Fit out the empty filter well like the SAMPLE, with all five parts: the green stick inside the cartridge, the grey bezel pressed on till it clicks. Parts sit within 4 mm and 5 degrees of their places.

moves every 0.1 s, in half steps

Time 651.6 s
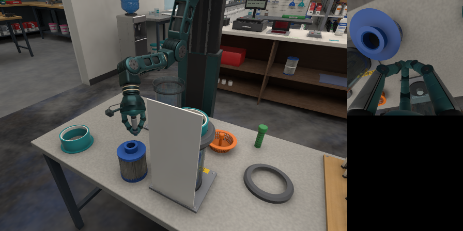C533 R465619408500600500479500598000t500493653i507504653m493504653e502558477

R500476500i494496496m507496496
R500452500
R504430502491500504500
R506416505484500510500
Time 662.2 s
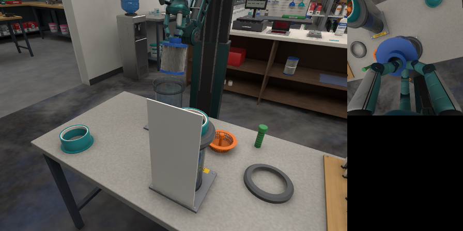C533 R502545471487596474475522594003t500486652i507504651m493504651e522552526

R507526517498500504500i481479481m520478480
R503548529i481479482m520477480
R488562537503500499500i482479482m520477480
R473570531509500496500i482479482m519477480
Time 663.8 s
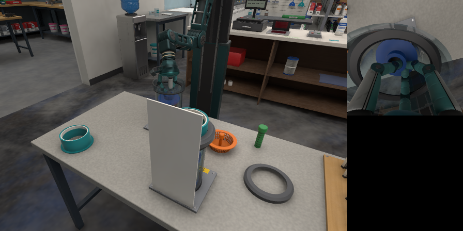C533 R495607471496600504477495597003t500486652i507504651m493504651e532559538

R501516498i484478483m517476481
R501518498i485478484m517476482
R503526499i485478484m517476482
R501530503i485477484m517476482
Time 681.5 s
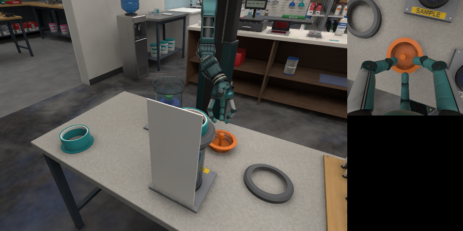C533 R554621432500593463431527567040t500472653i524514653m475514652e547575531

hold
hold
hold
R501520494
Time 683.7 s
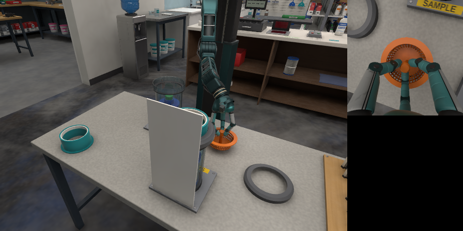C533 R556633428501593463431527567019t500483652i515509653m484509652e548572525

R496446503t500516492i479488487m518489489
R495454506502500501500t500518490i477486484m521488487
R494466508t500520489i474485482m523487485
R495480504i473484481m524486484
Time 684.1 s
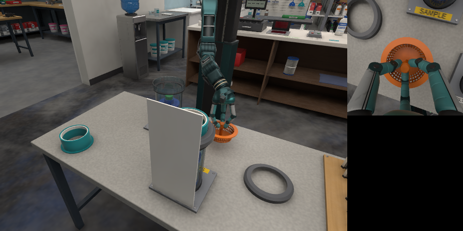C533 R555624429501593464431527567018t500483652i515509652m484509651e547573527

Rt500520489
hold
hold
R489472508500504500500
R477442519500506500500
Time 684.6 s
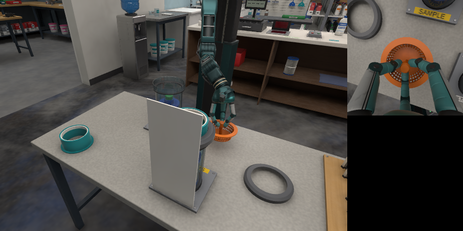C533 R554622429500593464431526568018t500483652i515509652m484509651e547574528

R464418531503508499500
R456408538503510499500
R451402542503514499500
R454404546503516499500
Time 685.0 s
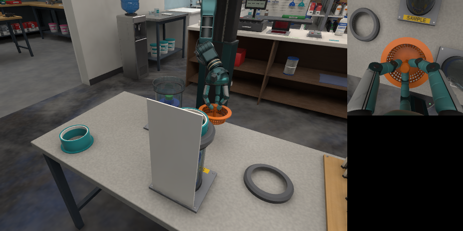C533 R545603437498594465437526573018t500483652i515509652m484509651e544576532

R457404545504516497500
R458402546502518496500
R457402548502520496500
R455406553503520499500
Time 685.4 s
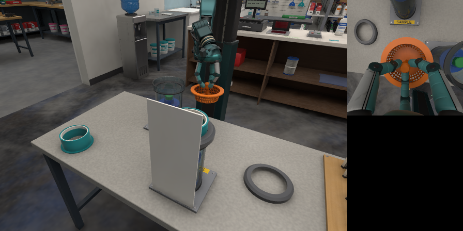C533 R536583447496594466447527580018t500483652i515509652m484509651e541575531

R446418557502522501500
R432434562501526503500
R420460567501526503500
R415484564500524504500
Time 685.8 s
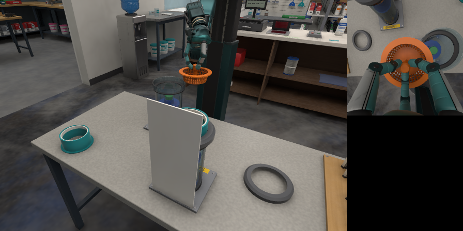C533 R523569460489594467462527588018t500483652i515509652m484509651e535574531

R425500554500520504500
R446508540500514504500
R471506521
R490504506
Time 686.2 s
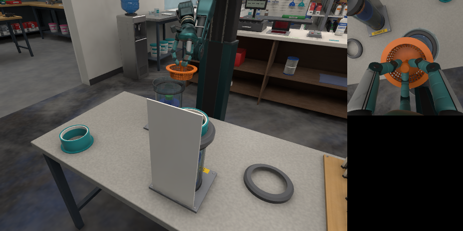C533 R511570469484593467470527592018t500483652i515509652m484509651e531576536

hold
hold
R479502498497500501500
R457510496496500503500
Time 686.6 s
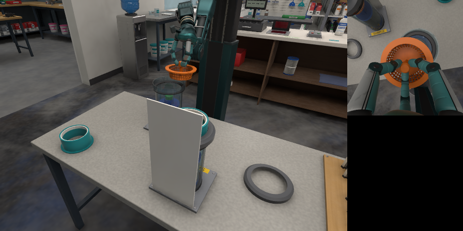C533 R509570468483593467470527592018t500483652i515509652m484509651e531576536

R442528495494500503500
R440542494491500504500
R459552497492500503500
R482550500494500503500
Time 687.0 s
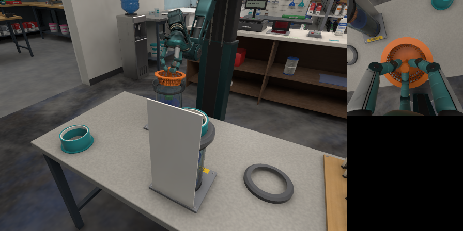C533 R498578467481591463469531590018t500483652i515509652m484509651e529578543

R495540502
R500528500
R502516501
R504512505m525487484
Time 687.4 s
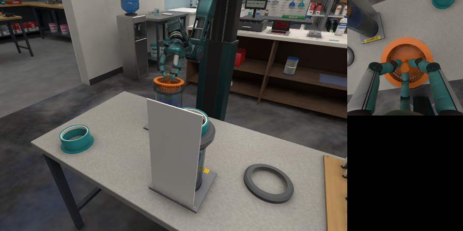C533 R497585467480590461469532590018t500483652i515509652m484509651e532581547

R502514505
R501518503501500498500
R499520497509500496500
R497520494515500492500m525487484
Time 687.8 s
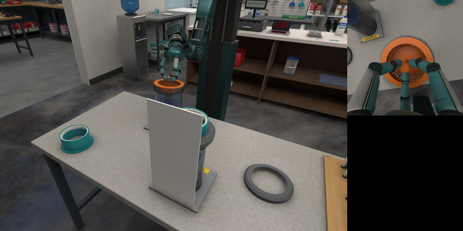C533 R497588468481591464470530590018t500483652i515509652m484509651e532581548

R497518494515500492500m525487484
R497514496512500495500m525487484
Rm525487484
R502500501503500499500m525487484
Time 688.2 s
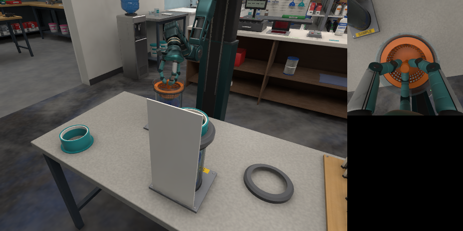C533 R497592467485595471471523593018t500483652i515509652m484509651e530579544

Rm525487484
R500500500m525487484
Rt500515493i479488488m520490489
Rt500505498i492496497m507496497
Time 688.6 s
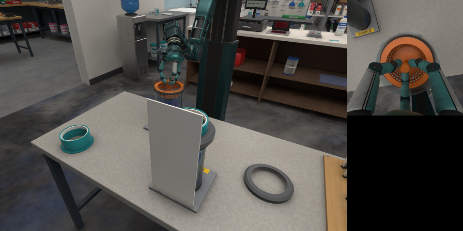C533 R497591467485595472471523593020t500483652i516509653m484509652e530579544

R500498500t500499500i501500500m499500500
R500498500t500499500
R500494500t500501499i499499499m501500499
R500472500500502500500t500501499i499500499m501500499
R498446504t500497499i502501499m498501499
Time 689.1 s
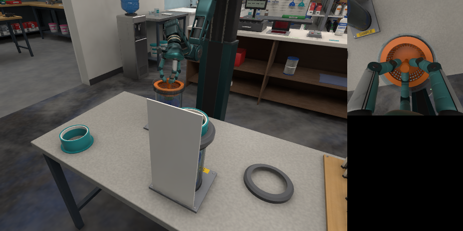C533 R497588467485595472471523593023t500481652i517510653m482510652e530579543

R495430522499508497500t500489500i509505499m491505500
R492430541499512497500t500482500i516509499m484509500
R490450549499512497500t500481500i517510500m483510501
R491474547501508498500t500483501i516509501m483510501
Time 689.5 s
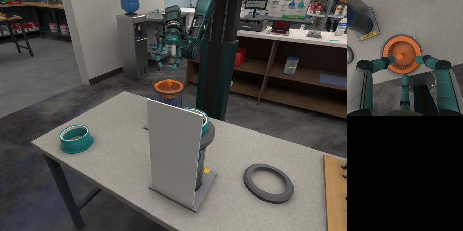C533 R495575475484595472479525595058t500462652i532518652m467519652e526576541

R495494531t500484500i515509500m484509500
Rt500483500i515509500m484509500
Rt500482500i516509500m484509500
R501500498t500482500i517510500m484509500
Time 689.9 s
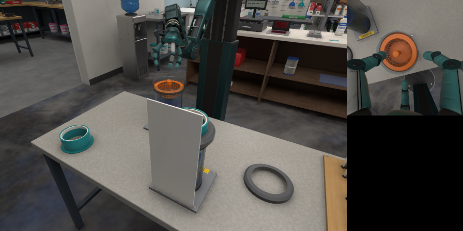C533 R495575478484595473479524595100t500442653i550529653m449530653e525577542

Rt500482500i517510500m484510500
Rt500484500i516509500m484509500
Rt500488500m490506500
Rt500492500 B501500500
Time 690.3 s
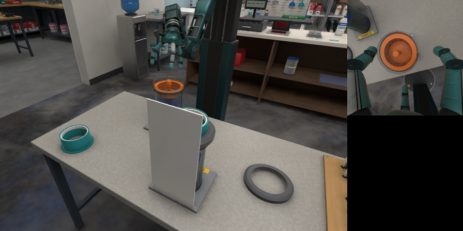C533 R495575478484595473479524595140t500422653i567539653m432540653e525577542

B507500497
Rt500499500 B518500493
Rt500501500 B531500489
B542500487
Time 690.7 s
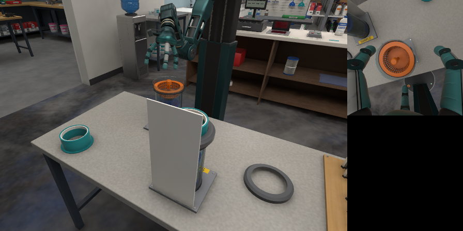C533 R487574474483595473482524595142t500421653i568539653m431540653e520577538

B551499483
B559499478
B564499476
B567499474
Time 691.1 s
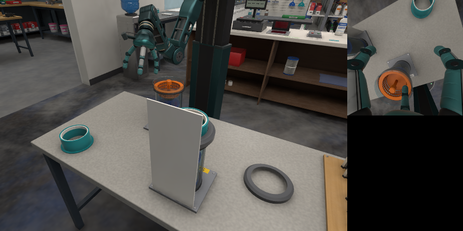C533 R463575459482595474488524596142t500421653i568539653m431540653e501577522

B567499473
R497500501 B565499473
B560499475
B553499478
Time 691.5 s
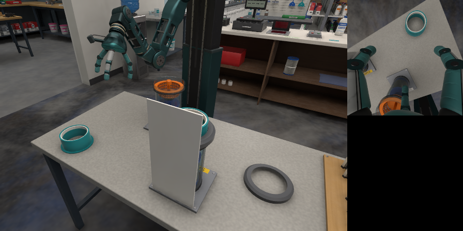C533 R435575446480595476496524597142t500421653i568539653m431540653e479577506

B544499482
R505498503 B533500486
B521500492
hold
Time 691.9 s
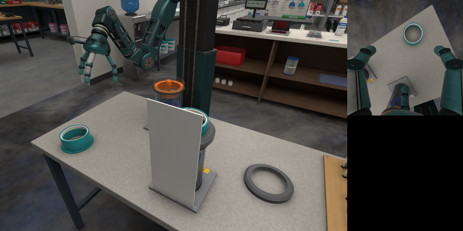C533 R422576441480595477499524597142t500421653i568539653m431540653e466577498

hold
hold
hold
hold
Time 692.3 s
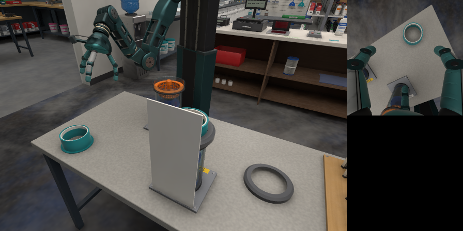C533 R424575442479595476499524597142t500421653i568539653m431540653e466577498

hold
hold
hold
hold
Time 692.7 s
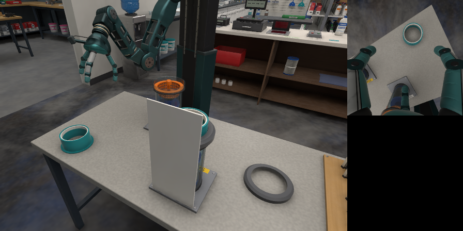C533 R423575441479595477499524597142t500421653i568539653m431540653e466577498

R488522496
R472546490499502502500
R456568484499504502500
R451578482499504502500
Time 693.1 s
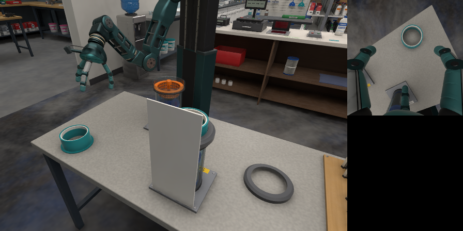C533 R417586439479595477501524597142t500421653i568539653m431540653e468578500

R449586481498504504500
R448588482498504504500
R448588482498504504500
R448586482495504504500
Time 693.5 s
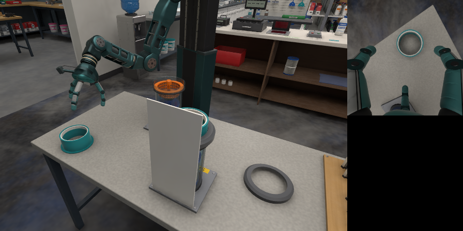C533 R406604435476594477503524597142t500421653i568539653m431540653e469579503

R448586482495504504500
R450582483498504504500
R460566486498504504500
R472546490
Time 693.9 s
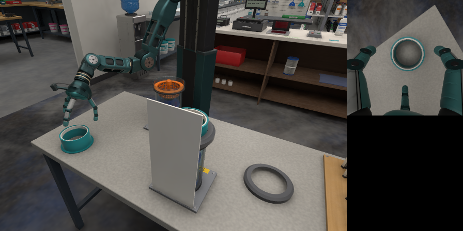C533 R397620432474594476505526597142t500421653i568539653m431540653e466578502

R485522494
R495506497
hold
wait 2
R500500500
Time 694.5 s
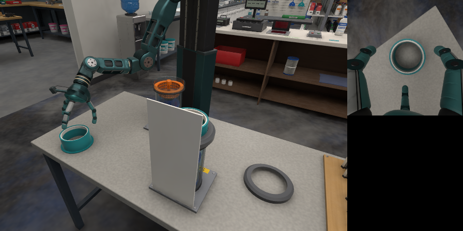C533 R395622431474593476505526596142t500421653i568539653m431540653e465577501

R496506498502500496500
R491518495506500492500
R487534491511500488500
R483550489515500483500
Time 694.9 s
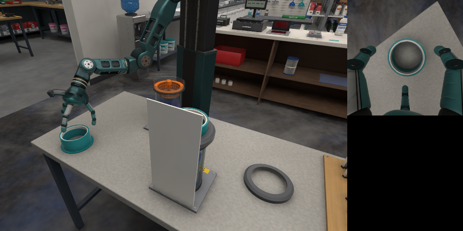C533 R394625431479596480506522597142t500421653i568539653m431540653e461574498

R485556490514500485500
R492554494508500493500
R498548499t500505500i496498500m504498500
R502540501500500500500
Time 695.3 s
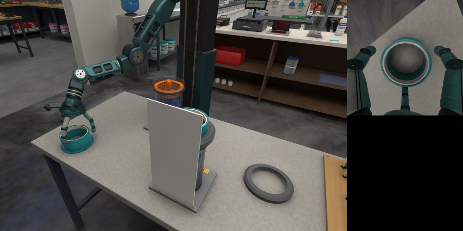C533 R392637429485598487508515599140t500422653i568539653m432539653e454568493

R502528501m504498500
Rt500502500i497498500m503498500
R500504500t500502500i497498500m503498500
Ri497498500m503498500
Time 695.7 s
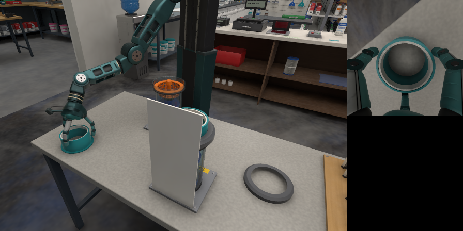C533 R392641429485598486508515599128t500427653i562536653m437536653e453567492

Rt500503500i497498500m503498500
Rt500503500i496498500m503498500
Rt500503500m504498500
Rt500503500i496498500
Rt500499500i499500500m501500500
Rt500508501i488493501m512493501
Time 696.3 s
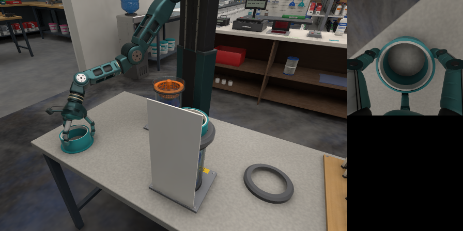C533 R392641430485598486508515599120t500431653i558534653m441534653e453567492

Rt500518501i476486500m524486500
Rt500525500i468481498m532481498
R500486500
R500462500
R501436503496502503500
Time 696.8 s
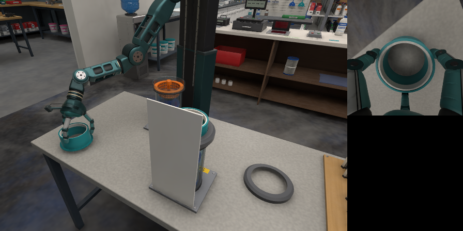C533 R392636430485598486508515599117t500433653i558533653m442533653e454568493

R503416511494506508500
R509406522493508510500
R511400531491506509500
R511400535492506507500
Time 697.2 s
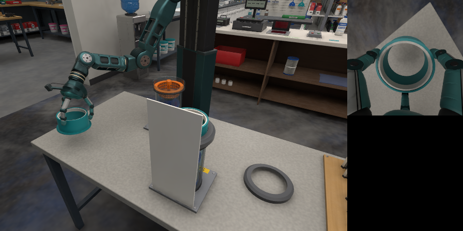C533 R394616434478596481511522597117t500433653i558533653m442533653e461575499

R510400537495506506500
R510400537495504504500
R512400538496502503500
R514400539499502502500
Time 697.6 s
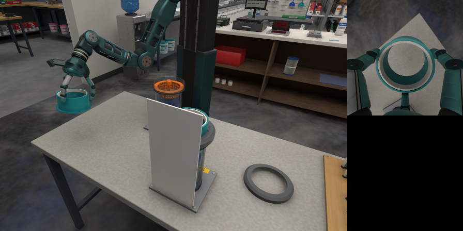C533 R397595442474594478513526596117t500433653i558533653m442533653e463577503

R512398538
R512400538503502499500
R512400538
R510412532504500497500
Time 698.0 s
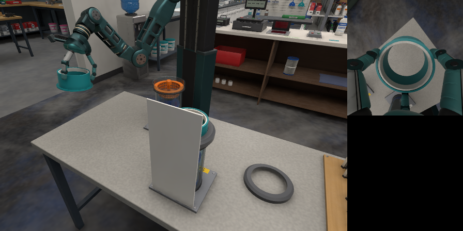C533 R400574450474594479514525596117t500433653i558533653m442533653e457574501

R507432526
R503456515
R501480507
R500494500
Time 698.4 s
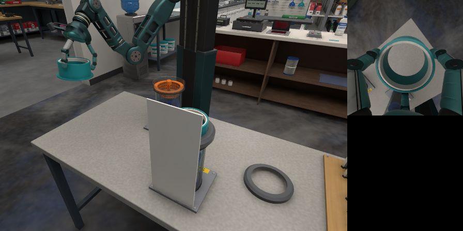C533 R400567453475595480514524596117t500433653i558533653m442533653e452570500

hold
hold
hold
B499500501
B494500506
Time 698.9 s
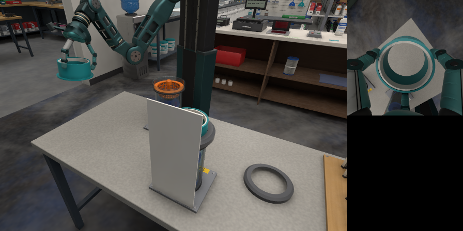C533 R400567453475595480514523596117t500433653i558533653m442533653e452570500

B484500515
B471499527
R509494505 B460499539
B450498547
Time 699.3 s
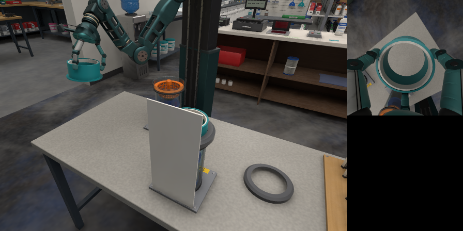C533 R414567452477595479507523597117t500433653i558533653m442533653e462569503

B443497554
R504498502 B437496559
B434496561
B432496561
